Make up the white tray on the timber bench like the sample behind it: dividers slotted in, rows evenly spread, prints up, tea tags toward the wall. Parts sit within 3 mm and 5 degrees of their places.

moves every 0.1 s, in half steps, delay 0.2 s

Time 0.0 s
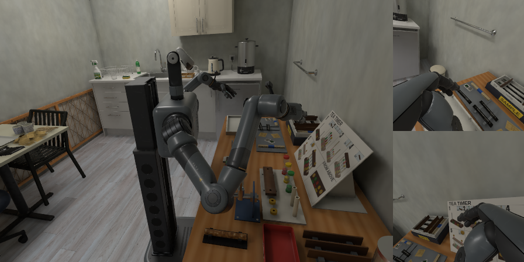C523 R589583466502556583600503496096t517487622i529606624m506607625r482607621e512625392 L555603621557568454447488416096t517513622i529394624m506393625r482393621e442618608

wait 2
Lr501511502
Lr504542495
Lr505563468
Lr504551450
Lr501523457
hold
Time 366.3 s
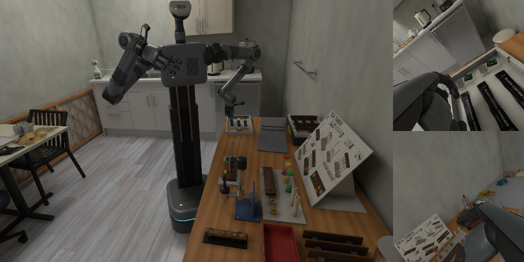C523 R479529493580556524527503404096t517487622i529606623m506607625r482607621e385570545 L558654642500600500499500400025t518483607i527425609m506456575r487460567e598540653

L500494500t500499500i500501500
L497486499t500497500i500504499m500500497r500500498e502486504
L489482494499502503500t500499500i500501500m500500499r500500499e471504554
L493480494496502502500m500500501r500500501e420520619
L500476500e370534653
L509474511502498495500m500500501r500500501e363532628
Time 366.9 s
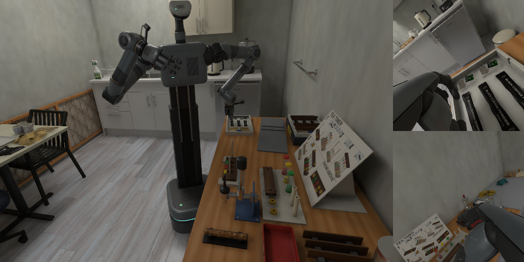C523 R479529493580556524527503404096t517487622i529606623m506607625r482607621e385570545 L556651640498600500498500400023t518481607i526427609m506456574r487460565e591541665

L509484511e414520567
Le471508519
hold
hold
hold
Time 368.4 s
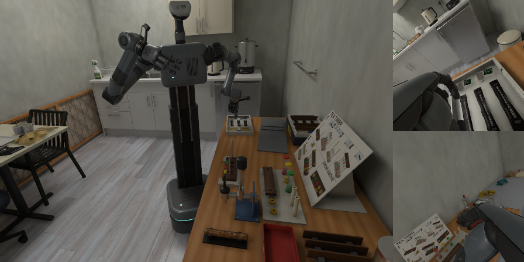C523 R478529493580555524527503404096t517487622i529606623m506607625r482607621e385570545 L567643631500600500512500401024t518481607i526426609m506456575r487460567e576551678

L566468415498472501500e569484432
L557462415496470502500e557484434
L537456413494466502500e541492448
L515450413493464503500e532490454
L492444416490464502500e526486463
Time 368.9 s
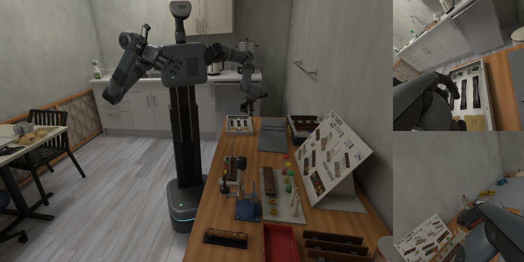C523 R479529493580556524527503404096t517487622i529606623m506607625r482607621e385570545 L586633605500600498542498409024t518481607i526426609m506456575r487460567e592548661

L476442419488464503500
L466440421486464504500
L464440422486464504500
L464442422486464504500
L464442422486464504500
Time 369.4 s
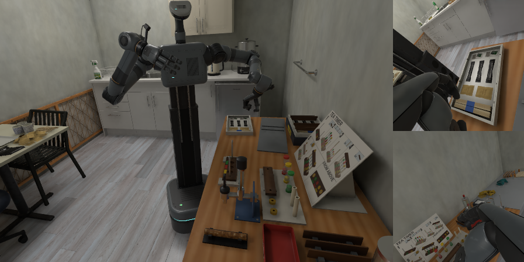C523 R479529493580556524527503404096t517487622i529606623m506607625r482607621e385570545 L581619585500599489567492427024t518481607i526426609m506456575r487460567e596549653

L464442422486464504500
L464440422486464502500
L464440422486464502500
L464440422486464504500e515498459
L464442422486464504500
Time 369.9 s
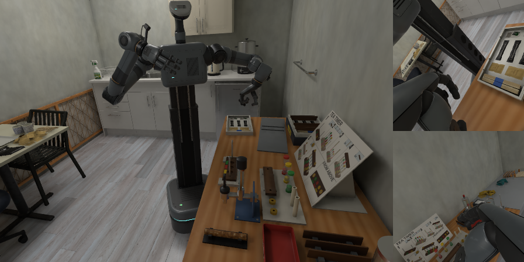C523 R479529493580556524527503404096t517487622i529606623m506607625r482607621e385570545 L571603563504597478588486454024t518481607i526426609m506456575r487460567e599553645

L467444423486466502500
L472454436488472503500
L480466454490480502500
L490482476494490501500
hold
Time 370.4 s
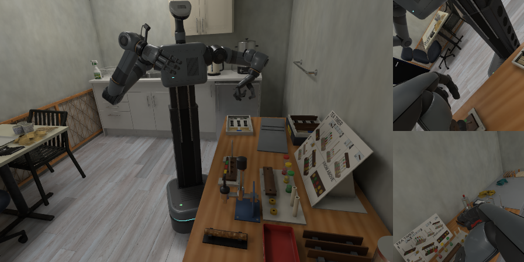C523 R479529493580556524527503404096t517487622i529606623m506607625r482607621e385570545 L563589544510595470597484484024t518481607i526426609m506456575r487460567e603551635

hold
L500502500500500500500
hold
hold
L501522522503498501500t500501500i500499500
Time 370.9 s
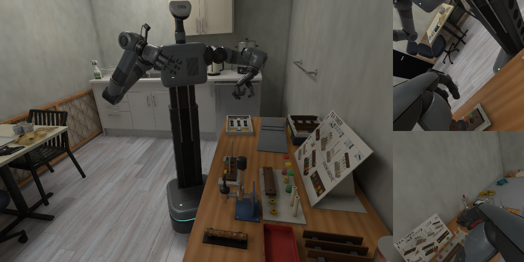C523 R479529493580556524527503404096t517487622i529606623m506607625r482607621e385570545 L562587542511594468598484487024t518481607i526426609m506456575r487460567e603551634

L504544544506496504500
L504558561509494505500
L506566569510494504500
L506572571510494504500
L504572570512494503500e468504564
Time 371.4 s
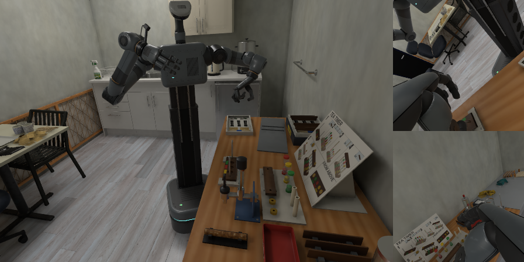C523 R479529493580556524527503404096t517487622i529606623m506607625r482607621e385570545 L563599554509596474599488490025t518482607i527425609m506456575r487460567e598555646

L503572568513494505500e470498556
L504572570511494506500
L506572571510494504500
L506572571512494503500
L505572572512494503500
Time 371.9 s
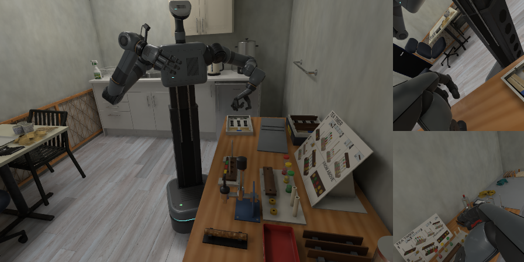C523 R479529493580555524527503404096t517487622i529606623m506607625r482607621e385570545 L564617571506598483600493494025t518482607i527425609m506456575r487460567e589556662

L504570570510496504500
L506570569511494506500
L506572569511494506500
L503576564510494504500
L504576555510496502500
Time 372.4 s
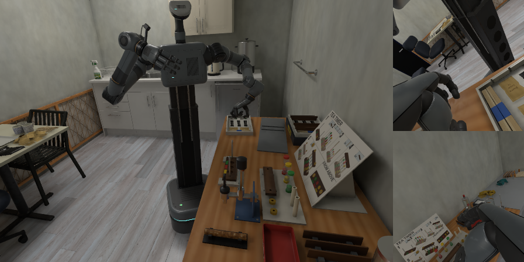C523 R479529493580555524527503404096t517487622i529606623m506607625r482607621e385570545 L566636590502600494600498499025t518482607i527425609m506456575r487460567e582555671

L502566534
L502552514503500501500
L501528502
hold
L500500500
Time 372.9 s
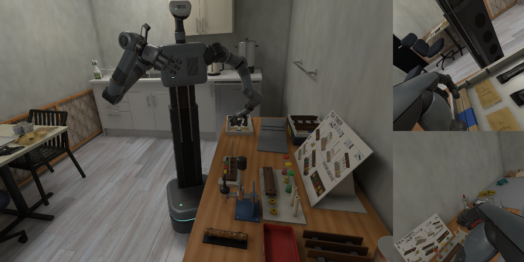C523 R479529493580556524527503404096t517487622i529606623m506607625r482607621e385570545 L566653601499600500600501501025t518482607i527425609m506456575r487460567e580559671

hold
L500500500
L498508496
L498516494499498498500
L498524496
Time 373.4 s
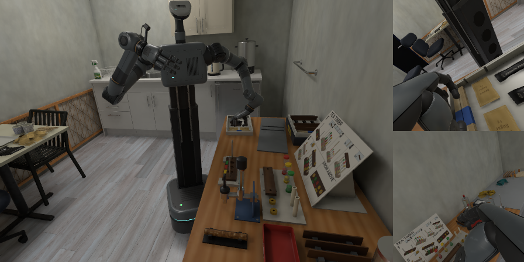C523 R479529493580556524527503404096t517487622i529606623m506607625r482607621e385570545 L566654601499600500600501501025t518482607i527425609m506456575r487460567e580560670

L500528500
L502524499
L500516500
L500508500
L501502502500502500500
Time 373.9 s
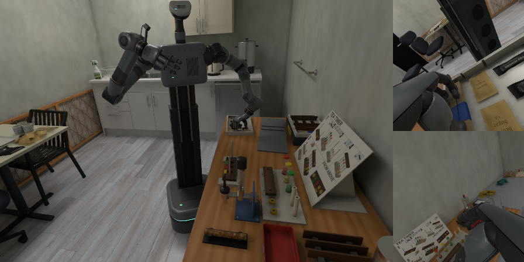C523 R479529493580556524527503404096t517487622i529606623m506607625r482607621e385570545 L566660600500600500600500502025t518482607i527425609m506456575r487460567e579563669

L503502507500504500500
L503502512500506500500i500499501
L502502510
L502502506
L502496504i500499502
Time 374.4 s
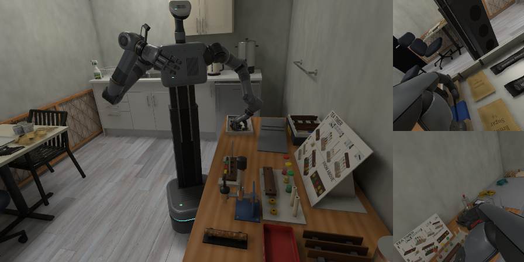C523 R479529493580555524527503404096t517487622i529606623m506607625r482607621e385570545 L566660601500600500600500499025t518482607i527426608m506456575r487460567e580563669

L501490502
L500482500
L500474500i500500499
L500470500
L500470500
